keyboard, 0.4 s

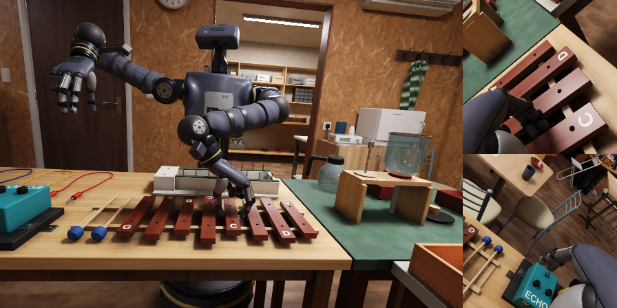R -381 31 584, 0 100 0, 13 0 -99, 96, tips 15 -12 123, 24 105 124, 6 106 125, -10 40 66, -21 39 60. L 19 257 517, -1 100 0, -100 -1 -8, 36, tips 15 -21 124, 24 -73 125, 7 -72 125, -10 -40 66, -22 -39 60. Camera 287, 1 21 98, 100 -7 0

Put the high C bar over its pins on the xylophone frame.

L> f1 x10 thumb 0 -6 0 index 0 5 0 middle 0 6 0
